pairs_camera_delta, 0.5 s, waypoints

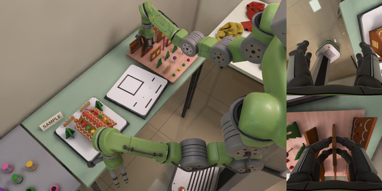R 21 -300 1462, 0 56 83, -77 -53 36, 2, tips 18 -8 146, 18 9 146, -18 10 146, -18 -8 146. L -114 282 974, 0 56 83, -43 -75 51, 126, tips 18 74 147, 18 -74 147, -18 -74 147, -18 74 147. Base. Camera 1100, 0 -56 -83

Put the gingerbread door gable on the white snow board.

R: position x=+0 y=-8 z=-12 grip=-2 thumb thumb_x=+0 thumb_y=+16 thumb_z=-7 index index_x=+0 index_y=-23 index_z=-12 middle middle_x=+0 middle_y=-23 middle_z=-13 ring ring_x=+0 ring_y=+22 ring_z=-11 | L: position x=+0 y=+0 z=+0 | base forward=+0 left=+0 turn_left=+0.0
